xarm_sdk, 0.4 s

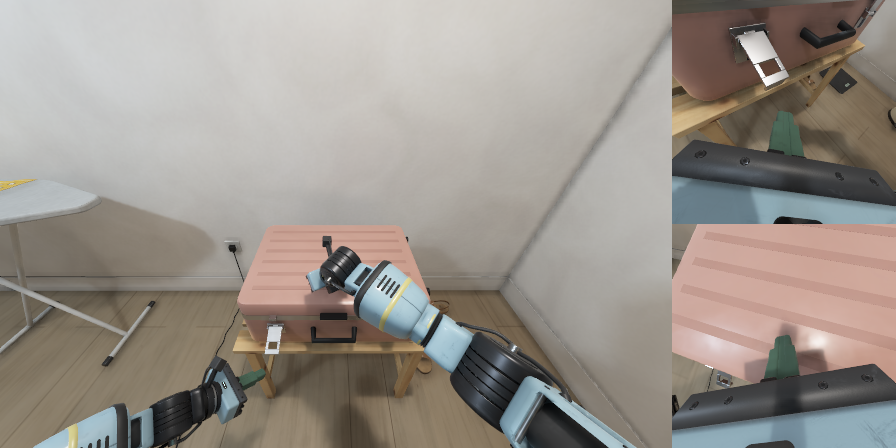R 674 44 243, 51 27 -82, 47 -88 1, 0. L 480 211 79, 57 -59 -57, -71 -70 1, 0. Base. Head 0 35. Camera 218 0 778, 81 0 -58, 0 -100 0
right.set_servo_cartesian([673.9, 44.1, 242.6, 179.3, -35.3, 28.8])
right.set_gripper_position(0)
left.set_servo_cartesian([479.8, 211.0, 79.1, 179.2, -55.5, -44.9])
left.set_gripper_position(0)
base.move(0.0, 0.0, 0.0)
head.move(0.0, 35.5)

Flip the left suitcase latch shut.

right.set_servo_cartesian([673.9, 43.6, 232.4, 179.3, -35.3, 28.8])
left.set_servo_cartesian([511.3, 198.0, 51.7, 178.5, -66.1, -44.1])
base.move(0.1, 0.0, 0.0)
head.move(-0.1, 35.4)
